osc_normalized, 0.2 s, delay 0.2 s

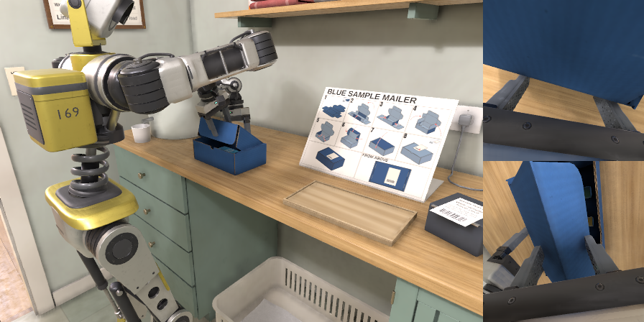R 448 9 1002, 37 -1 -93, -93 2 -37, 62. L 572 51 922, -8 -21 -98, 3 98 -21, 96. Base. Camera -281 -837 1304, 65 67 -36, 71 -70 -2

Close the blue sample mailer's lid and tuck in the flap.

[-0.031, -0.004, -0.075, 0.001, 0.125, 0.002, -0.20, 0.000, 0.000, 0.000, 0.000, 0.000, 0.000, -0.75, 0.000, 0.000, 0.000]
